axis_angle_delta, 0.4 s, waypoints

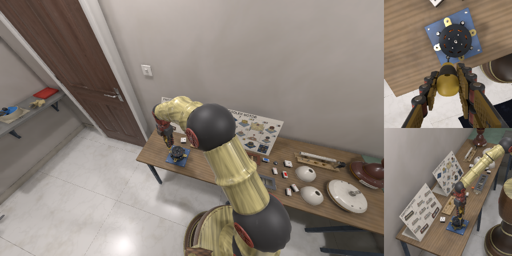R 520 392 236, 0 0 -100, -54 -84 0, 31. Base. Camera 54 202 958, 64 4 -77, 7 -100 0

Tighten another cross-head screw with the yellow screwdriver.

position: 0.0 0.0 -0.2; rotation: 0.00 -0.03 -1.00 12.0; gripper: 2.2
base: 0.0 0.0 0.0
